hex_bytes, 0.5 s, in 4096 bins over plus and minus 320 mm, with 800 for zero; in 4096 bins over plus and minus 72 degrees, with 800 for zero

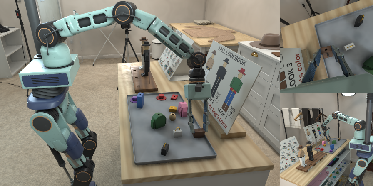R 238 539 740, 3 90 -43, -100 0 -8, 43. Base. Camera 586, -1 45 89, 100 2 0

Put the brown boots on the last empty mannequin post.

8218007BA800800800BFC800800800
